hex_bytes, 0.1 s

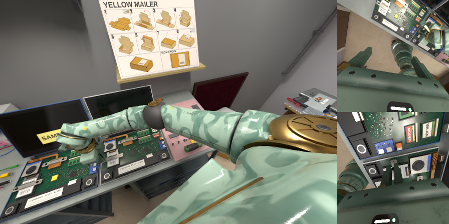R -314 532 208, 1 100 0, -34 1 94, 8. L -438 208 41, 0 100 0, 81 0 59, 110. Base. Head -36 46. Camera 587, 0 72 69, 100 0 0

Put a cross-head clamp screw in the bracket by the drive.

8057FC8057FA80280FFFF800800800800800800000800800800800800
